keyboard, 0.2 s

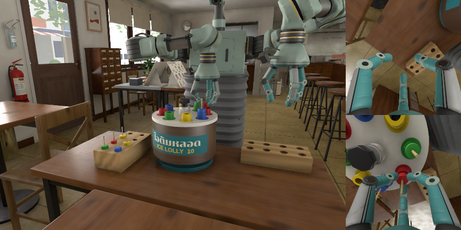R 128 176 858, 0 100 0, 99 0 17, 20, tips 0 -21 145, 15 8 145, -14 9 144. L 317 121 634, 0 100 0, -78 0 63, 56, tips 0 36 147, 31 -18 147, -31 -18 147. Base. Camera 1129, 0 25 97, 100 1 0

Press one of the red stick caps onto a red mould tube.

R> d1 f9 w1 x15
